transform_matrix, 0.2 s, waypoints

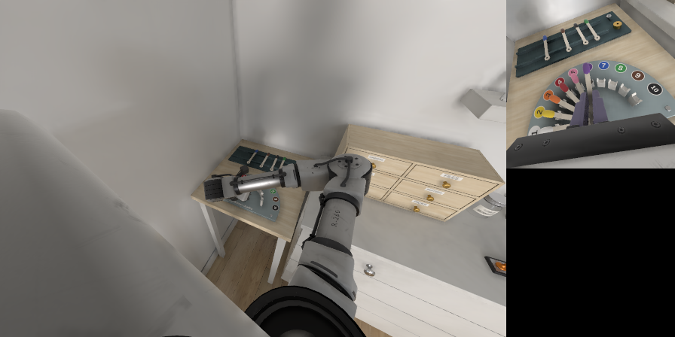R 600 326 863, 73 1 -68, 1 -100 0, 9. Camera 237 47 1418, 59 41 -70, 57 -82 0
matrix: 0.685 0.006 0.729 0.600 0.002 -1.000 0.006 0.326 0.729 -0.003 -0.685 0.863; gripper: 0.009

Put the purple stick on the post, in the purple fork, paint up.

matrix: 0.684 0.005 0.729 0.600 0.002 -1.000 0.006 0.326 0.729 -0.002 -0.684 0.857; gripper: 0.000
